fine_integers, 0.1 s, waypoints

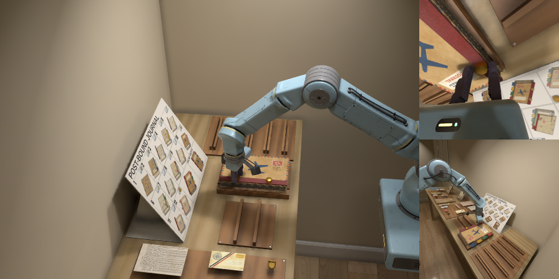R 659 -50 64, 0 1 -100, 38 93 1, 30. Base. Camera 455 1250 1240, 17 -78 -61, -98 -17 -5
65860,-5034,6419,-6031,-30831,-103,2981,0,0,0

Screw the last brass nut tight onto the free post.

64678,-5241,6419,8827,-30202,-96,2981,0,-17,0
